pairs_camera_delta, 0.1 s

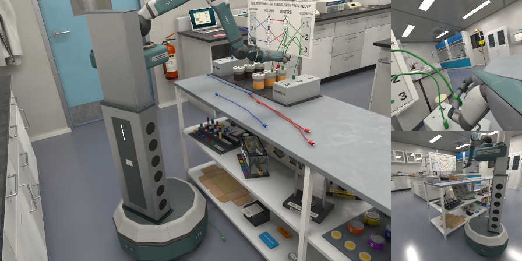R 447 -348 1582, 74 16 65, 64 12 -76, 1, tips 18 35 105, 19 57 108, 6 45 63. Base. Camera 1437, -8 -89 -44

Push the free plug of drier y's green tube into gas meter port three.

position x=+0 y=+25 z=+14 rotation rx=+6.0 ry=+1.4 rz=-0.5 grip=-1 thumb thumb_x=+2 thumb_y=+14 thumb_z=-7 index index_x=+2 index_y=-16 index_z=-10 middle middle_x=+0 middle_y=-1 middle_z=+0 | base forward=+0 left=+0 turn_left=+0.0
